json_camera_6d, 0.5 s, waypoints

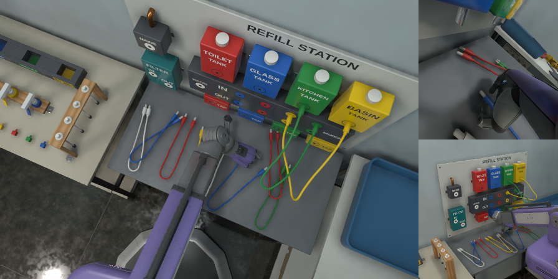R 133 58 1301, 2 22 98, 94 33 -9, 11, tips 18 27 104, 18 68 105, 6 36 86, -8 31 78, -18 32 70. Base. Camera 2017, -1 -25 -97
{"arm": {"position": [0.133, 0.058, 1.301], "rotation": [0.344, -0.918, 0.198, 0.939, 0.331, -0.094], "gripper": 0.011, "thumb": [0.018, 0.027, 0.104], "index": [0.018, 0.068, 0.105], "middle": [0.006, 0.036, 0.086], "ring": [-0.008, 0.031, 0.078], "little": [-0.018, 0.032, 0.070]}, "base": [0.000, 0.000, 0.000]}

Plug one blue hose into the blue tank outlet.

{"arm": {"position": [0.122, 0.055, 1.273], "rotation": [0.320, -0.940, -0.123, 0.939, 0.332, -0.092], "gripper": 0.011, "thumb": [0.018, 0.027, 0.104], "index": [0.017, 0.068, 0.105], "middle": [0.006, 0.036, 0.086], "ring": [-0.008, 0.031, 0.078], "little": [-0.018, 0.032, 0.071]}, "base": [0.000, 0.000, 0.000]}
